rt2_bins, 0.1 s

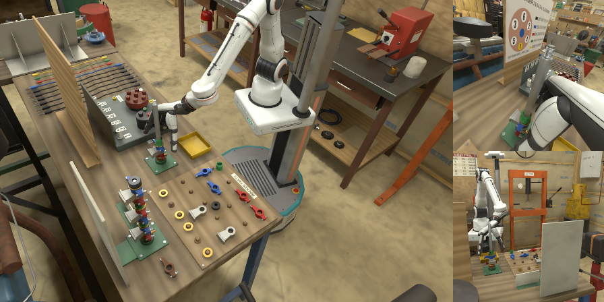R 631 186 131, 32 20 -92, 53 -85 0, 97, tips 22 -16 175, 22 144 178, 8 62 105, -14 57 94, -31 57 82. Base. Camera 755 1105 983, -30 -64 -71, -93 35 8

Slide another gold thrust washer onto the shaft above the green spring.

0 127 127 132 128 128 128 105 128 132 128 128 124 128 128 128 128 128 128 128 128 128 128 128 128 128
